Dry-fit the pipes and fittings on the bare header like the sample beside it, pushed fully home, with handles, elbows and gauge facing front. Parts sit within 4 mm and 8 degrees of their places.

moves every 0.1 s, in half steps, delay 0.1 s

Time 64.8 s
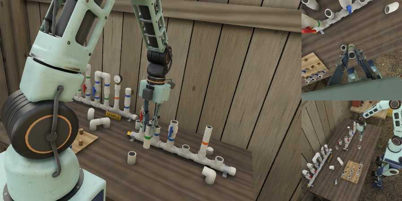C522 R514595412499600497583499444025e485468355

R594494542500496500500e549534530
R590494546e549536532
R592496550502498498500e551542534
R588500552502496498500e549546534
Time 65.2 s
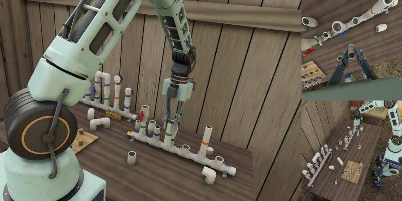C522 R535594421499600497584499446025e497475361

R580508553e548552538
R574516549e546556538
R549524532
R527526517
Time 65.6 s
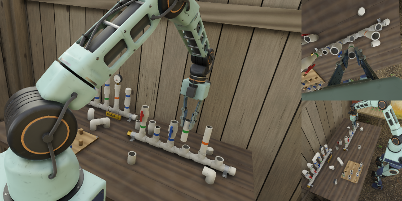C522 R553596432499600497585500448025e508487369

R508522508
R502514504
hold
hold
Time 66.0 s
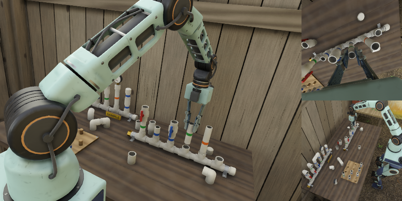C522 R557600435499600498585499448025e511491372

hold
hold
R498514502
R498528504498500498500
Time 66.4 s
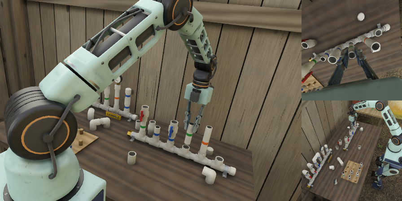C522 R557601435500600498585499448025e511491372

R498532502
R500528502
R500526500
R500526500
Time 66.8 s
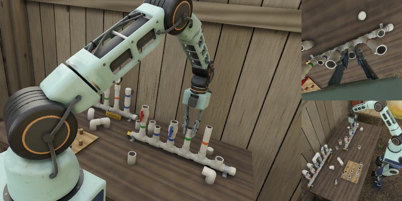C522 R557607435500600497585498448025e512494374

R500522500
R500516500
hold
R500506500
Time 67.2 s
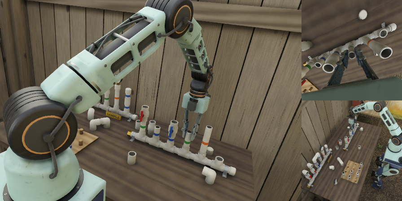C522 R557611435500600497585498448025e513496375

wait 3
R500504500500500500516
R500502500
R500500500
R500494500
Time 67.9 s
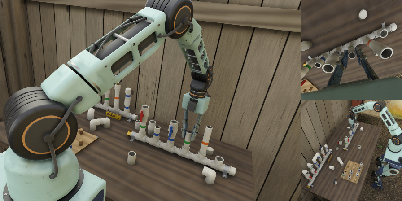C522 R557611435500600497585498448034e513496375

R500490500
R500474500
R498454500
R492430506
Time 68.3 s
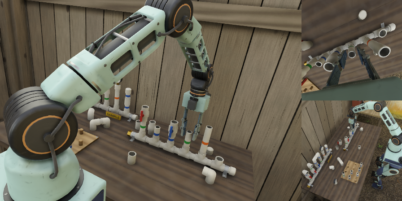C522 R557608435500600497585498448041e512495375

R485418515500498500500
R465430531
R444454548500496500504
R432480561500496500500
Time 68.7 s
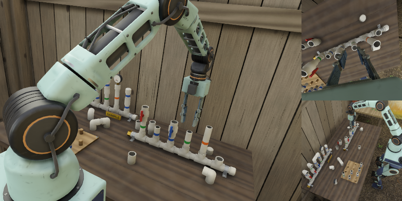C522 R553592439501600497586498448041e507489373

R429496565500496502509
R425508569500496502500
R427512569500496500504
R425514569500494500500
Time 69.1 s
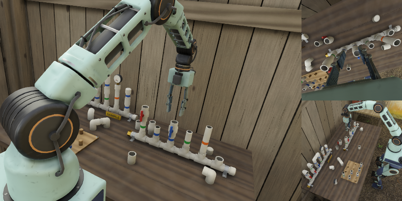C522 R537590453500600497587498451050e501490380

R425514567
R427516565500496500500
R425520567502494500500
R429530565e480542543
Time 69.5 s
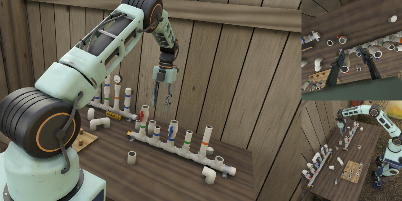C522 R521593468500600496589498455054e495496391

R431540563502496502500
R438552559500494502500
R444562550500494500500
R458576540502496500500
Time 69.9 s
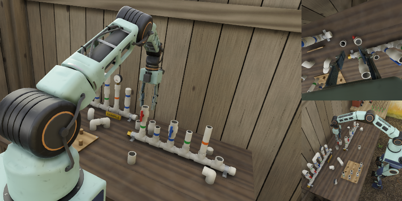C522 R506602481500600496591499458054e490508401

R473580527
R489564512
R494546504
R500526502
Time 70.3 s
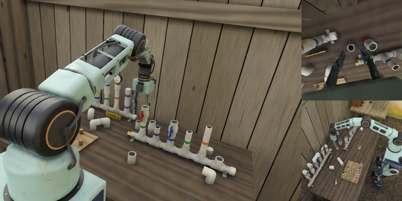C522 R499618488500600497591498459054e486520408

R500516500
hold
R500500500
hold
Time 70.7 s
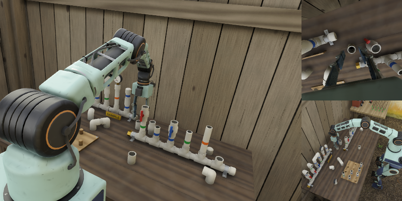C522 R499622488500600497591499460054e486521408

hold
R500514498500498500500
R498532498
R498546498
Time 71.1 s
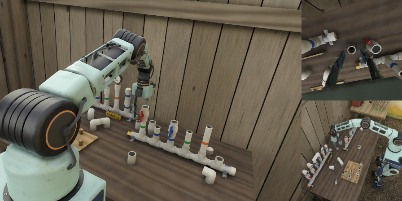C522 R499624488500600497592499460054e487522408

R498550500
R500538500
R500520500502500500467
hold
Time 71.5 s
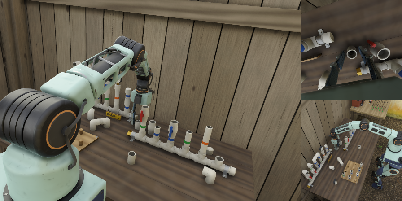C522 R498633488500600497592499460054e487527410

R502498500
R502496500
R500492500
R500472498
